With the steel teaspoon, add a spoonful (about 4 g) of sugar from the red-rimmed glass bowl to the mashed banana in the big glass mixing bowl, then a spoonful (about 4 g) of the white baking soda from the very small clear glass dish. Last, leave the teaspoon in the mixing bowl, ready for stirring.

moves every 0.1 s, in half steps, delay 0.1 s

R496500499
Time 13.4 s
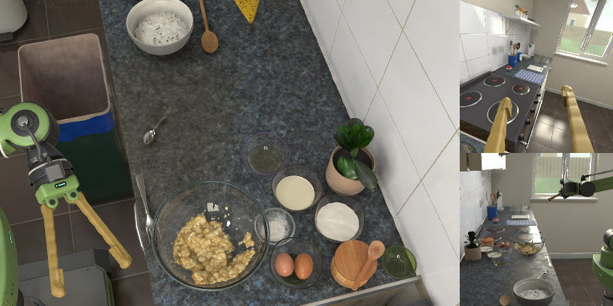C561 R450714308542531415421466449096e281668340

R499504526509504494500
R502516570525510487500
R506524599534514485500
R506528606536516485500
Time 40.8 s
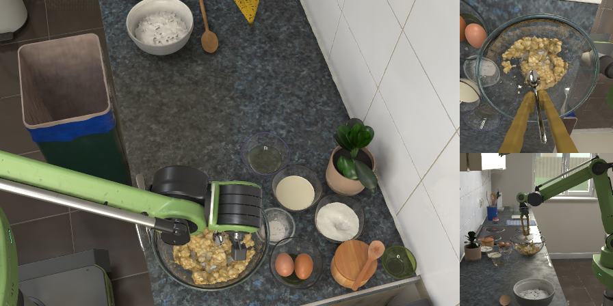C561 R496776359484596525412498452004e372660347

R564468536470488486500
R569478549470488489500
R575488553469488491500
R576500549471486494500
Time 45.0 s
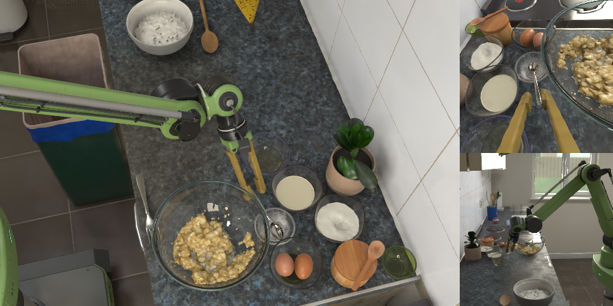C561 R519799386531582452416500446016e389668372

hold
R498498500
hold
hold
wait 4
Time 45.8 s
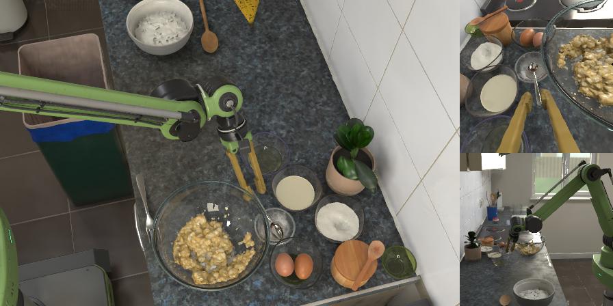C561 R519799385531582452416500446016e389668372

hold
hold
R501506496501502494500
R501514494504504491500
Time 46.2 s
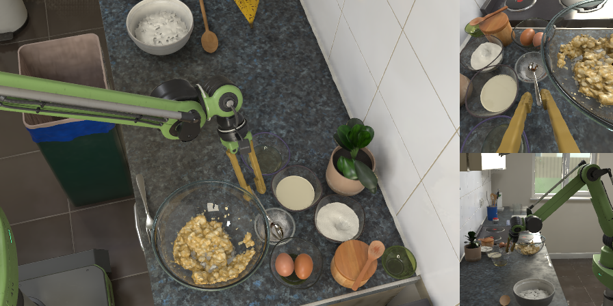C561 R519799385531582452416500446016e389668371

R502516492504504491500
R502516492504502491500
R504516493504502491500
R502514492504504491500
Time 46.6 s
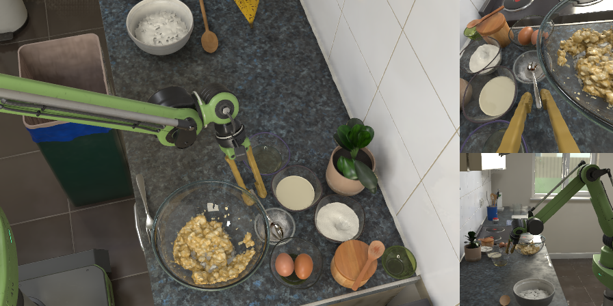C561 R520802384534581453414506449016e390669371

R501508496503502495500
hold
hold
R498496500500500500484
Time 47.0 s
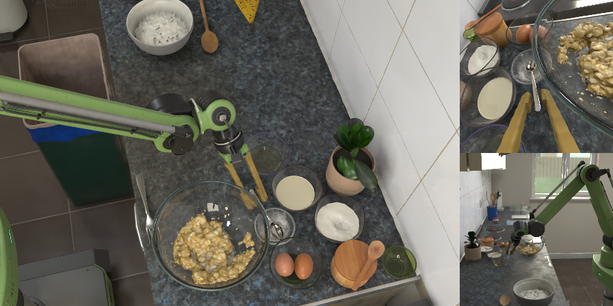C561 R521805383538581454414512450016e390669371

hold
hold
hold
R498498500
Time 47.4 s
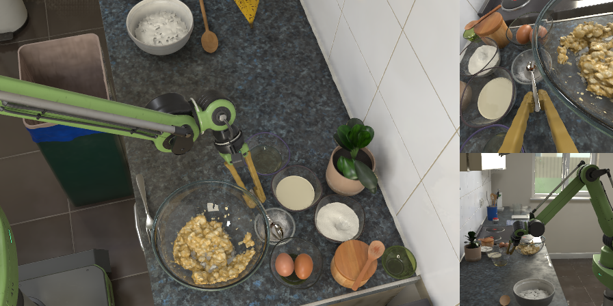C561 R521805383538581454414512450004e390669371

hold
hold
hold
hold
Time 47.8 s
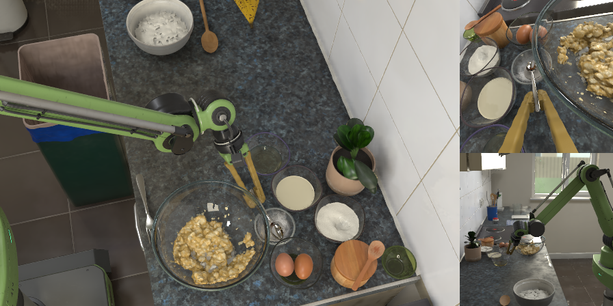C561 R521805383538580454414512450003e390669371

hold
hold
hold
R500500500
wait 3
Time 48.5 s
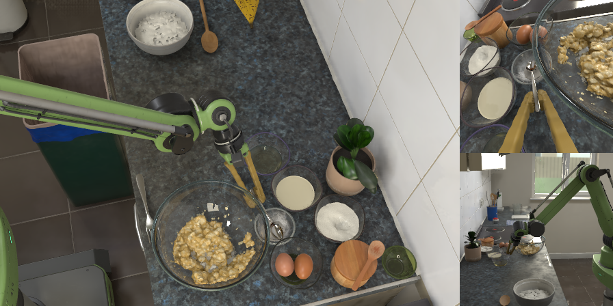C561 R521805383538580454414512450003e391669371

hold
hold
hold
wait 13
R496492499497498516500
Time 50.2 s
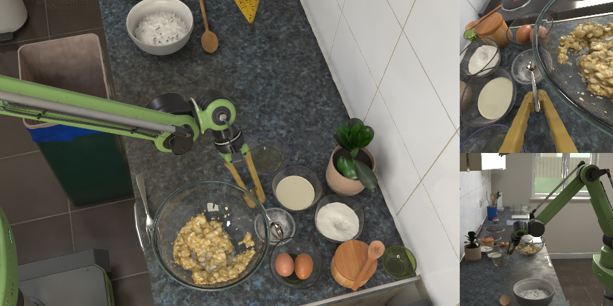C561 R521805383538580454414512450003e391669371

R496486501491494531500
R495482503489492534500
R494482501489492532500
R494484501491492533500
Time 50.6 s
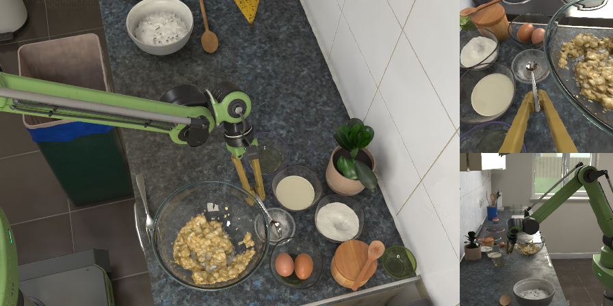C561 R520802384523584450416491446003e393671372

R496486499491492533500
R496486499491492531500
R494488499492492529500
R496488499494492529500
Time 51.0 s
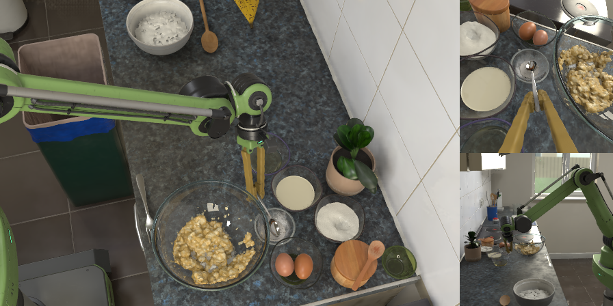C561 R519800384508584447423471443003e399674374

R496488497496492528500
R495488497496490528500
R495490497497490526500
R496490497499492526500
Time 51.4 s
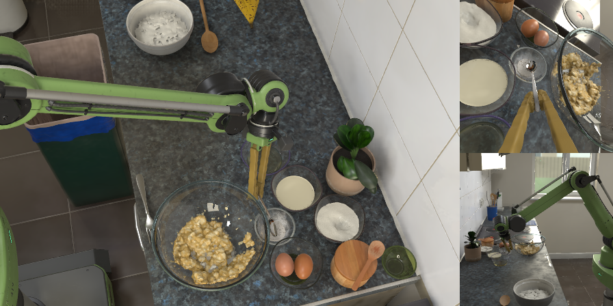C561 R519798383492582443438451439003e404678375

R497492495499492524500
R497500495501492525500
R495508495499490524500
R497506493497482522500
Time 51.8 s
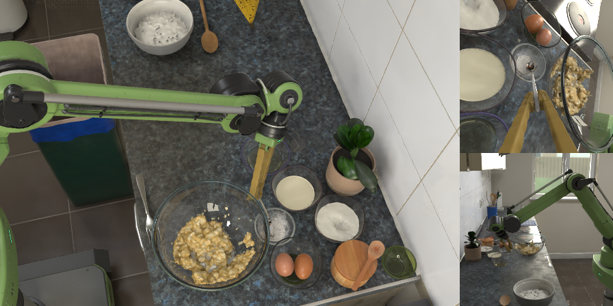C561 R518797382480579442452441435003e410682376

R499500496494474519500
R500498498495468515500
R502500500493468513500
R502502502491470506500
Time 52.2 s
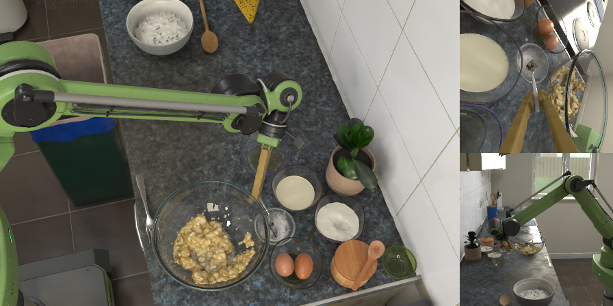C561 R519798382482574435474432431003e412685378

R503506505493474496500
R503506507503490484500
R503506507516506475500
R501504504519514469500
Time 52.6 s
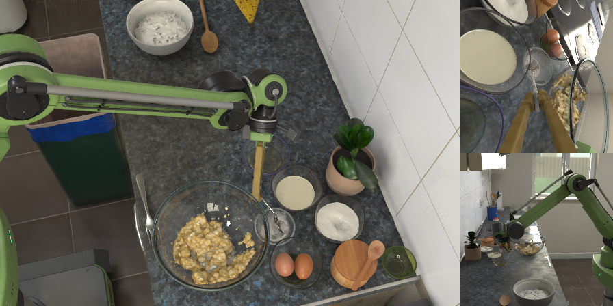C561 R519799383494573432478432430003e409683380

R501502506517514469500
R501500506515514468500
R501500506513514468500
R499498506511514470500
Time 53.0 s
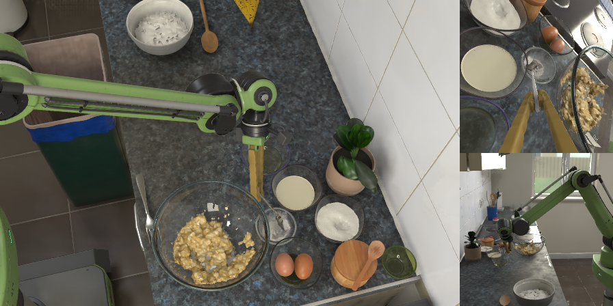C561 R520800384505580441456449426003e403677377

R499498506509514475500
R499498504505514485500
R499496504504514493500
R498494502500516500500
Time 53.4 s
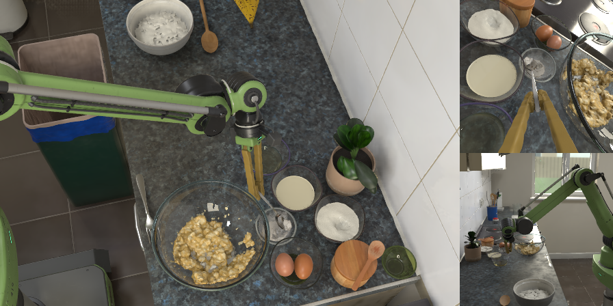C561 R520801385512582444441461429003e399674375

R494492499499516504500
R493490496500514510500
R489488494501514516500
R488486491501516525500
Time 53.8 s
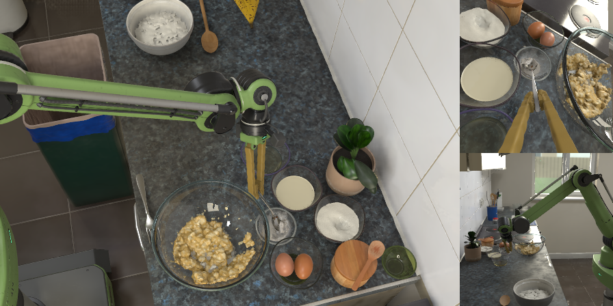C561 R519799385502583444436458436003e401676376

R488486489500514529500
R491490492500510520500
R496494497498504508500
hold
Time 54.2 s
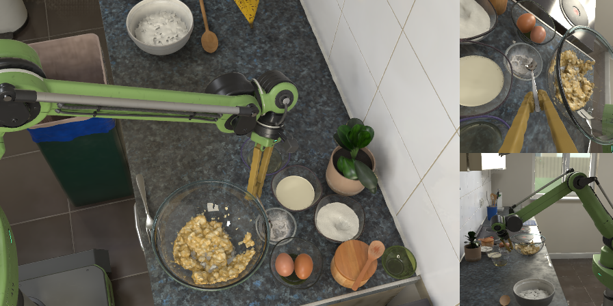C561 R517797383483582445438448442003e407680376

hold
hold
hold
hold
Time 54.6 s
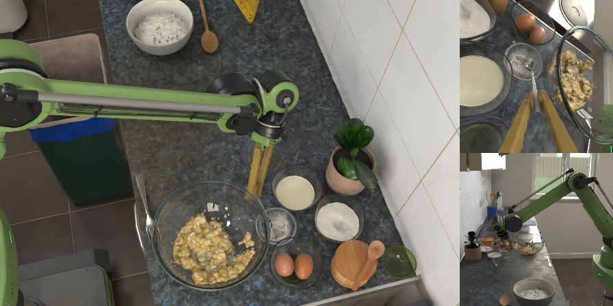C561 R518797383483581444438447442003e408681376

R498494500513502507500
R498490498525506516500
R501492494523506517500
R502496498514502513500
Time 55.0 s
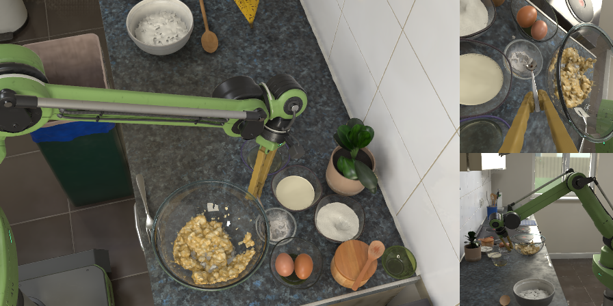C561 R518796383476585454440450438003e409681374

R501502496500492508500
R502506492492484507500
R503510495486476507500
R504510493482470508500
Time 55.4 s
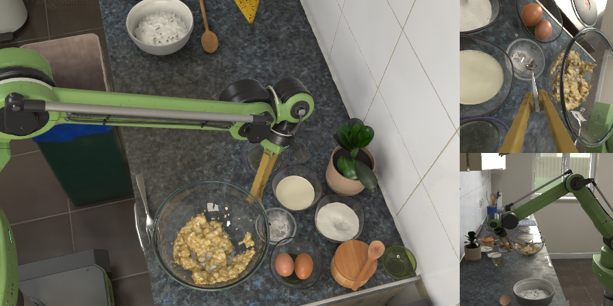C561 R518797382474583451449445434003e411682373

R499508494481468510500
R499508496481468510500
R499506496481468512500
R498504500483470513500
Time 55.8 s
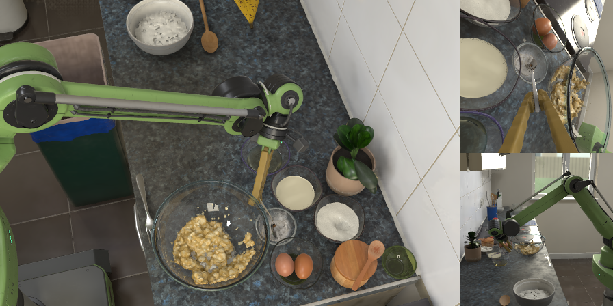C561 R519799381480575436466434433003e413685378

R500502500485472511500
R504500503492476509500
R504498509502488500500
R503498513512498490500
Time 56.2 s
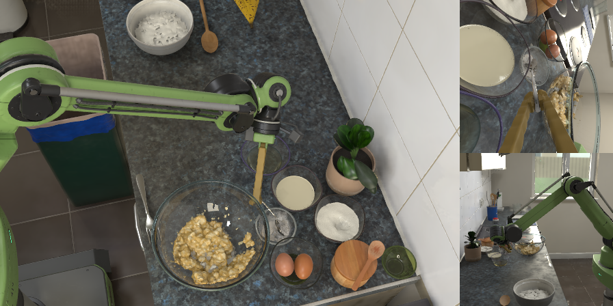C561 R519800381490566425486425436003e413686382

R502500511516508481500
R500504508516514473500
R499504506517516469500
R496502507517516467500
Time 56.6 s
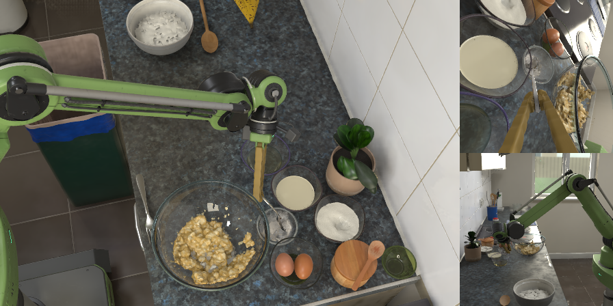C561 R520801383496574433470436430003e409683380

R498502508515514466500
R501502506515514468500
R499502506515514468500
R499500504515512466500
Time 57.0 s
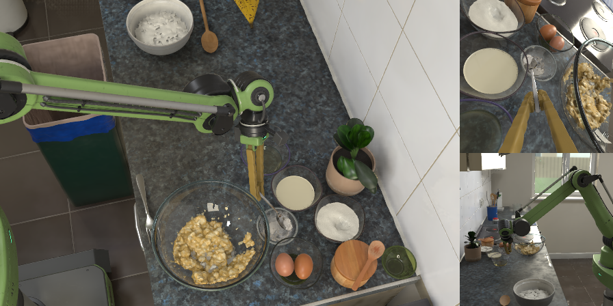C561 R520802385508581442448454428003e402677377

R499500506515510466500
R501502506515510466500
R501502506515510466500
R501500506513508466500
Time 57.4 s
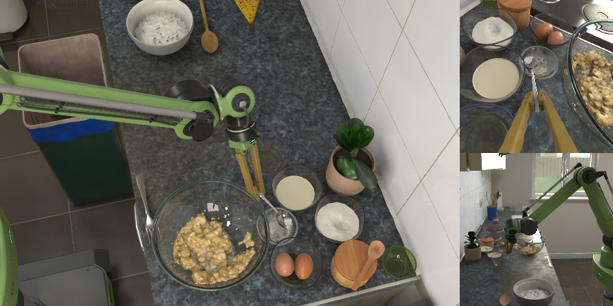C561 R521803386525583450433477429003e395672374

R497492504506506473500
R500484502500506482500
R500470500492508488500
R498460500489508494500
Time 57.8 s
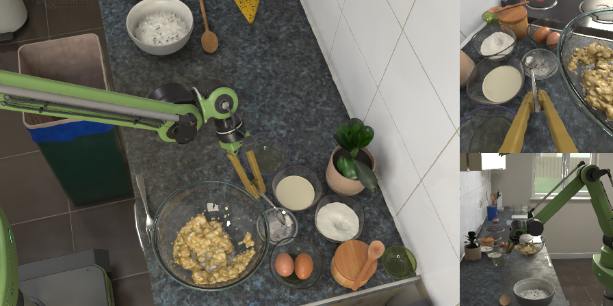C561 R521801387537579451427492432003e390669373

R496472501491504496500
R498488500
hold
hold
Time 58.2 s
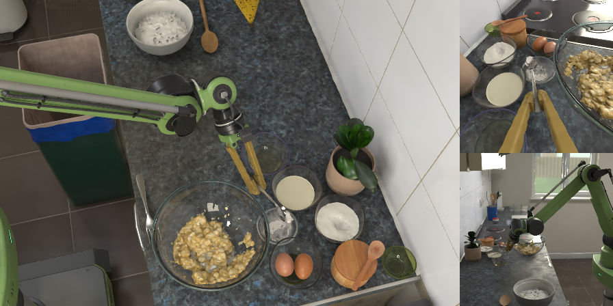C561 R521796387538575446425490435003e389669374

hold
hold
hold
R500456498502506498500
